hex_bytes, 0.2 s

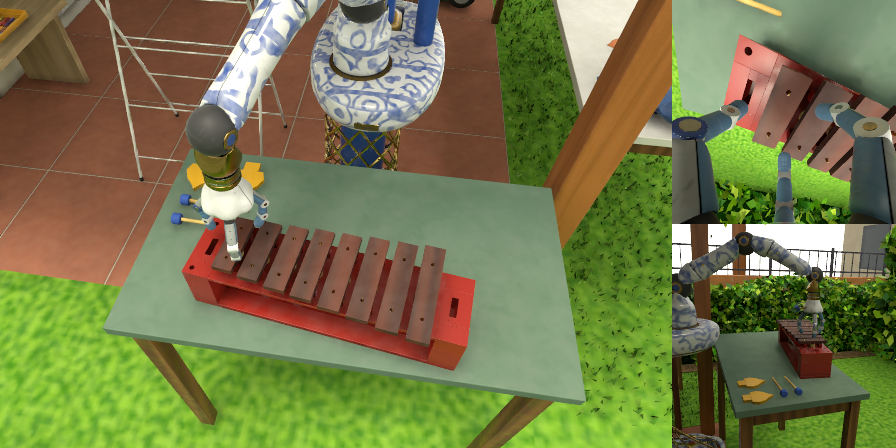R -188 715 528, -3 100 0, 93 3 -37, 83, tips 0 -53 146, 41 24 146, -41 24 146. Base. Camera 901, 0 79 61, 100 0 0

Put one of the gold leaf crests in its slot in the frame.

88E7A4721803804A9E3F48007D880283C8217FE7C78207FC800800800
